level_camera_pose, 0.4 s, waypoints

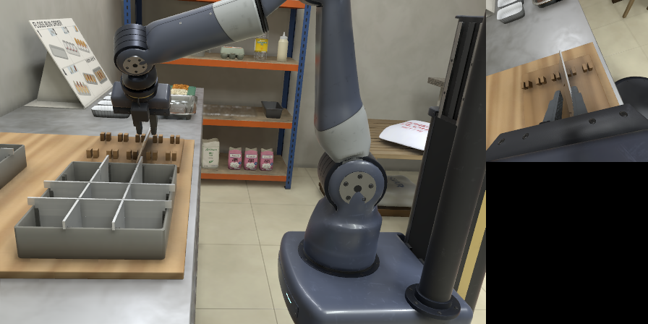R -195 251 896, -4 80 60, 100 -1 8, 20. Base. Camera 329, 2 33 94, 100 -7 0
R451563474496580560600499508020 B500500500

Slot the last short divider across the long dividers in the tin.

R449563474495580560600500508013
